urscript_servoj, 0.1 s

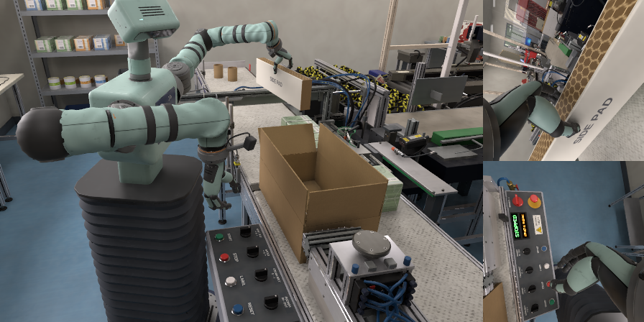R joints 63 111 -51 129 -98 98 -48, 338 -345 335, 37 53 -76, -44 -63 -65, 24, tips 12 21 104, 18 58 105, 3 58 105. L joints 90 105 -73 106 103 -103 74, 426 527 425, -16 30 -94, -89 -46 0, 39, tips 13 -12 104, 18 -63 105, 3 -64 105. Torso joints 318. Base. Camera 450 -1024 780, -11 88 -46, 99 13 0
servoj([1.0916, 1.9428, -0.8950, 2.2551, -1.7167, 1.7102, -0.8388]) # right
rq_move(178) # right
set_thumb([0.012, 0.021, 0.104]) # right
set_index([0.018, 0.058, 0.105]) # right
set_middle([0.003, 0.058, 0.105]) # right
servoj([1.5711, 1.8386, -1.2731, 1.8429, 1.7942, -1.7971, 1.2872]) # left
rq_move(133) # left
set_thumb([0.013, -0.012, 0.104]) # left
set_index([0.018, -0.063, 0.105]) # left
set_middle([0.003, -0.064, 0.105]) # left
set_torso([0.318])
set_base([0.000, 0.000, 0.0000])

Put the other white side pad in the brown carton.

servoj([1.0903, 1.9451, -0.8965, 2.2568, -1.7146, 1.7055, -0.8382]) # right
set_thumb([0.013, 0.021, 0.104]) # right
set_middle([0.004, 0.058, 0.105]) # right
servoj([1.7254, 1.7094, -1.3950, 1.9003, 1.8938, -2.0460, 1.6678]) # left
rq_move(178) # left
set_thumb([0.014, -0.029, 0.101]) # left
set_index([0.017, -0.052, 0.103]) # left
set_middle([0.004, -0.057, 0.103]) # left
